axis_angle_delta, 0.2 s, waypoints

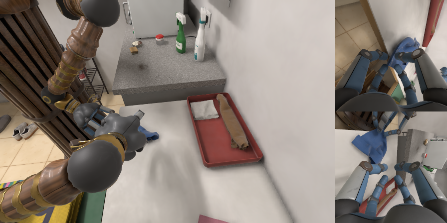R 584 -191 997, -33 69 -64, 45 71 54, 34, tips 0 -27 179, 27 0 179, 0 27 179, -27 0 179. L 415 -133 833, 76 6 -64, 40 74 54, 34, tips 0 27 177, 26 0 176, 0 -26 176, -26 0 176. Base. Camera 834 -444 1419, -26 62 -74, 94 33 -5

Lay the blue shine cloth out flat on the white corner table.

right position: 0.0 0.0 -0.1; thumb: 0.0 0.0 0.0; index: 0.0 0.0 0.0; middle: 0.0 0.0 0.0; ring: 0.0 0.0 0.0
left position: 0.0 0.0 0.0; gripper: 1.9; thumb: 0.0 -0.3 -0.1; index: -0.4 0.0 -0.2; middle: 0.0 0.4 -0.2; ring: 0.4 0.0 -0.2
base: 0.0 0.0 0.0
